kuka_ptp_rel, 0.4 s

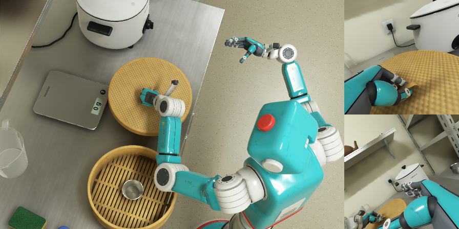R joints 37 22 2 80 -83 64 -152, 434 -116 241, -4 100 2, 100 4 3, 63, tips 10 -8 81, 14 69 82, 3 70 83, -8 70 80, -19 69 68. L joints 43 26 -34 90 9 -72 89, 479 145 116, 43 -36 -83, -69 -72 -4, 0, tips 10 -25 82, 11 -37 83, 4 -29 45, -6 -27 40, -14 -26 36. Torso joints 467. Camera -238 593 1724, 35 -26 -90, -48 -88 7

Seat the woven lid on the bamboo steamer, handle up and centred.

R: PTP_REL {A1 -0.06, A2 0.03, A3 0.02, A4 0.14, A5 0.00, A6 -0.01, A7 0.07}
L: PTP_REL {A1 -4.57, A2 13.36, A3 8.63, A4 22.25, A5 10.59, A6 -12.87, A7 -0.32}
L: GRIP(0.1)
L: SET_thumb({thumb_x 0.1, thumb_y -2.8, thumb_z -1.0})
L: SET_index({index_x 0.8, index_y 2.3, index_z -0.9})
L: SET_middle({middle_x 0.0, middle_y 0.0, middle_z -1.1})
L: SET_ring({ring_x 0.1, ring_y 0.2, ring_z -1.0})
L: SET_little({little_x -0.3, little_y -1.0, little_z -0.4})
